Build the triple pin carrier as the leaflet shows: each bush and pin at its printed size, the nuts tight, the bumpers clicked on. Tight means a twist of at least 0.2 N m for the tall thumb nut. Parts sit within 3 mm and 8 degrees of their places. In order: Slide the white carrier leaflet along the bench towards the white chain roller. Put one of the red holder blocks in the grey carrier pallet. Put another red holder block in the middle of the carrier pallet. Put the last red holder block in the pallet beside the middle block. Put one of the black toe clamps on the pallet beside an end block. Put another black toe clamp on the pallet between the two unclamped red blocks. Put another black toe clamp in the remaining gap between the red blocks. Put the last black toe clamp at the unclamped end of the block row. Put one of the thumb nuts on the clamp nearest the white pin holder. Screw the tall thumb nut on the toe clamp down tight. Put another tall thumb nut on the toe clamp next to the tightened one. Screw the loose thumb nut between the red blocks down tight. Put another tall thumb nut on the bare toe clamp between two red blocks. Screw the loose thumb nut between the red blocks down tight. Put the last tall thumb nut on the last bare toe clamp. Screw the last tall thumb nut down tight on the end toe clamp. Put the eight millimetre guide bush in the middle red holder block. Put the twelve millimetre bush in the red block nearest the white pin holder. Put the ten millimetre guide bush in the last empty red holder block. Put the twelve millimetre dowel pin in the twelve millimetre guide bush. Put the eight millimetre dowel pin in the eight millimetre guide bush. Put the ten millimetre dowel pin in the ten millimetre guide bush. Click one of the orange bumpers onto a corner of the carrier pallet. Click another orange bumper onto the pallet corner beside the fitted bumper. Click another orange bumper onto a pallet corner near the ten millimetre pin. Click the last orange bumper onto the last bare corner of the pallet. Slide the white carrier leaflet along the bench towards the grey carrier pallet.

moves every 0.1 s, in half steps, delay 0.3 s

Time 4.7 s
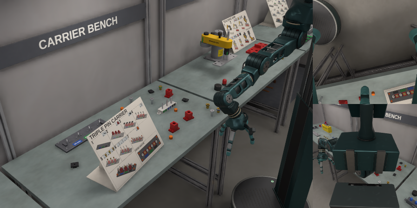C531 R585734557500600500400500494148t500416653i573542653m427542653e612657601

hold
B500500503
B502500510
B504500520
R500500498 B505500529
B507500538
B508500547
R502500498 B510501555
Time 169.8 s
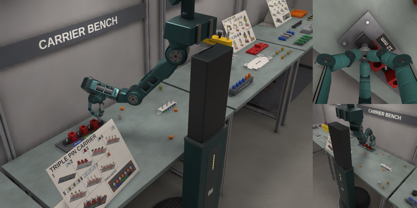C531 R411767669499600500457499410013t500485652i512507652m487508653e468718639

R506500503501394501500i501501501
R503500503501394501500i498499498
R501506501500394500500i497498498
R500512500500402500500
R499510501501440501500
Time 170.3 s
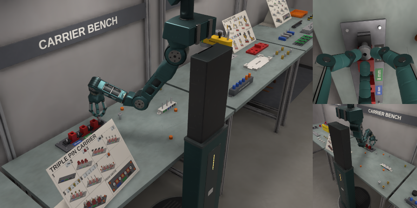C531 R411766669500600500537500407016t500485653i517510655m487507653e479726638

Rm499500500
hold
R500506503499500499500i498499499
hold
hold
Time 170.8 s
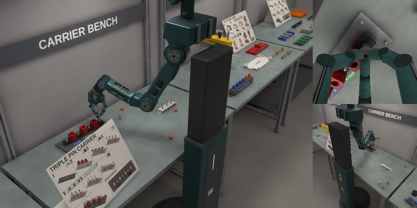C531 R411767669499600501587501451015t500485653i515508653m487507653e486729640

R500510500499546499500
R501514499499592499500i498499500
R501514499500608497500i498499500
R500514500500610497500
R499514499501610499500
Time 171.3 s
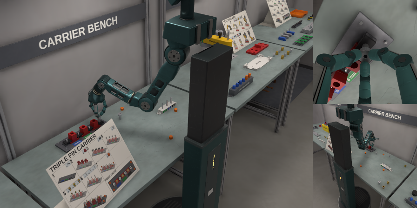C531 R411767669499600500580500440014t500485653i514508652m487508652e485729639

R499514499501608499500
R499510499500610497500
R497504500500596497500
R497498500501520496500
R499494499501438499500
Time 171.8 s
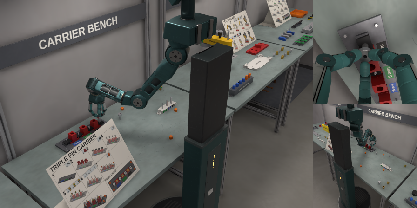C531 R411767669499600500483499402014t500485653i513508652m487508652e470720639

R501494499501402499500
R504496501503396500500
R503498503501396501500
R503500503500394500500i501500500
R501508501500394500500
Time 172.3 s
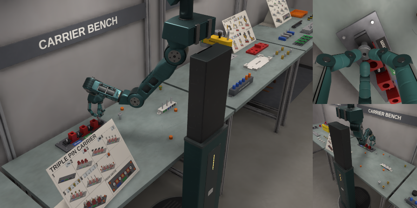C531 R410766668500600500498500400014t500485653i513508653m487508653e473722638

R499514501500408500500
R500514500500484500500
R501516501500564500500
R500516500499602499500i503501502
R499516499499610499500
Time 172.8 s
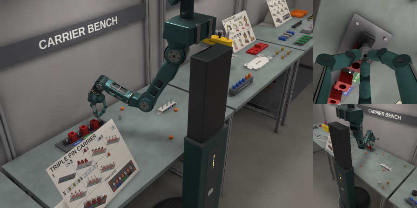C531 R410767669500600501581500441013t500485653i512507652m487508653e485729639

R499516499500610500500i504502503
R499514499501608499500
R499510499500608497500
R499506499500596497500i505503504
R499500499501520499500
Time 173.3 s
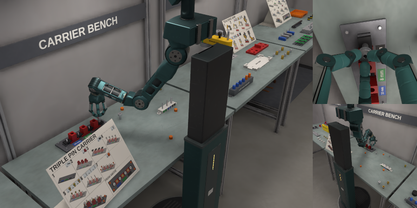C531 R411767669499600500512500401013t500485653i511507651m486508653e476724638

R499496499501440499500i506503504
R501496499501402499500
R506498500501396499500
R506500503501396499500
R501502501500394500500i498499499
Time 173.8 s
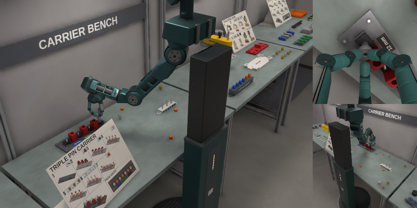C531 R410766669499600500477499403014t500485653i513508653m487508653e470720638

R501508501500394500500i497498498
R501512501501408501500
R501512501500484503500
R501514501499564501500i498499499
R500514500499600499500
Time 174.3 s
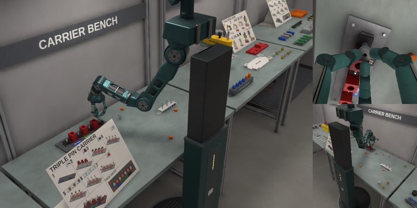C531 R411767669501600500570499429015t500485653i515509654m487508653e483728638

R499514499500608497500
R500512500500610497500i498499499
R500512500500610497500
R500508500500610497500
R500504500503596497500
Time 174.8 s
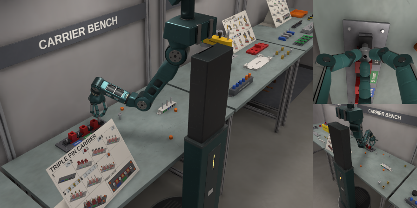C531 R411767669499600500523500403015t500485652i514508653m487508652e476724638

R500498500503520497500
R500492500500440497500
R501492501500404497500i497498499
R504496501501394499500i498499500
R504500501501394501500i500500501
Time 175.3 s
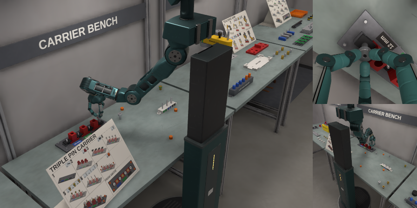C531 R410767669499600500462500408015t500484653i514508652m487508653e468718639

R501502501501394501500
R499506501500394500500i501501500
R499512501500408500500
R501514501500484500500
R503516500500564500500
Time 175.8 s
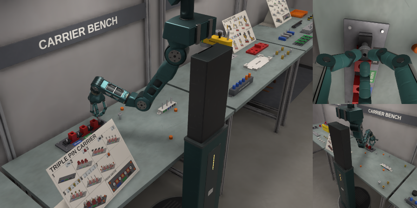C531 R411766669500600500555500416014t500485653i513507653m487508653e481727638

R500516500499600499500
R500516500499610499500i503502502
R499514499500612500500
R499514499501610499500i504502503
R499510499500608497500
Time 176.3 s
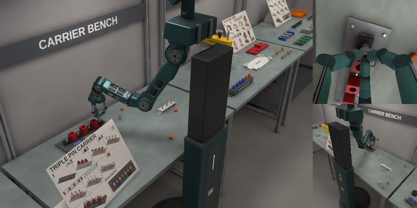C531 R411767669500600500551500414013t500485653i511507651m486508653e481727638

R499506499500596497500i504503504
R499500499501520499500i505503504
R499494499501438499500m501500500
R501496499501402499500i505503503
R506498500501396499500
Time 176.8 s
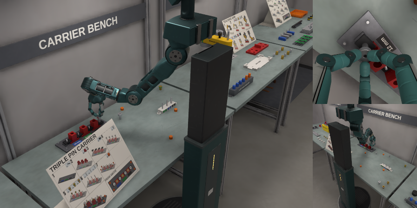C531 R411767669499600500457499410013t500485653i511507651m487508653e467718639

R504498501501394499500i499500499
R501502501500394500500i497498498
R501508501500396500500
R501512501501410501500
R501512501500484503500
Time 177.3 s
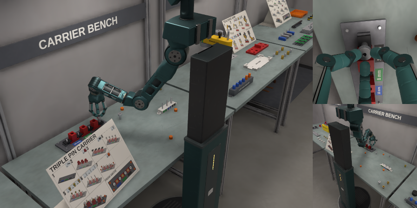C531 R411766669501600500537500407016t500485653i516509654m487507653e479726638

R501514501499564501500m499500500
R500514500499600499500
R499514499500608497500
R499514499500610497500
R500512500500610497500
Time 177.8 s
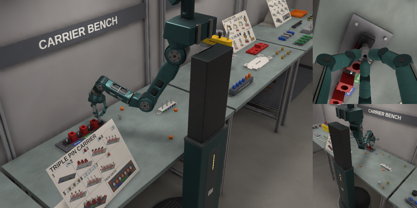C531 R411767669499600500567501425014t500485653i514508652m487508652e483728638

R500508500501610499500
R500506500501602499500
R499504501501564496500
R499504501501526496500i499500501
R500504500
